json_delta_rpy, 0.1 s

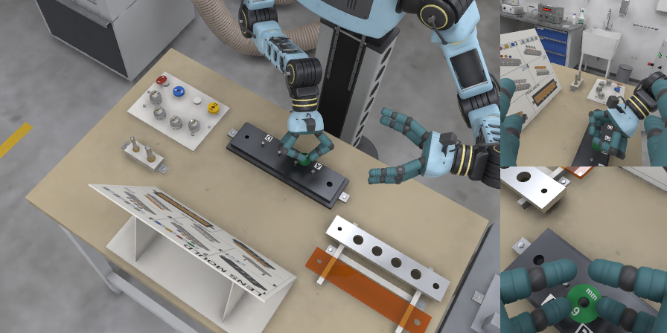R 403 147 85, 52 47 -71, 67 -74 1, 7, tips 19 -12 106, 19 11 105, -19 18 109, -19 -18 109. L 406 298 319, 35 -93 -13, -92 -36 14, 112, tips 19 66 131, 19 -66 131, -19 -66 131, -19 66 131. Base. Camera 992 407 1201, -39 -29 -87, -60 80 1

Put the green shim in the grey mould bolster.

{"right": {"position": {"x": 0.0, "y": 4.9, "z": -5.8}, "grip": 0.05, "thumb": {"thumb_x": 0.0, "thumb_y": 1.1, "thumb_z": -0.3}}}
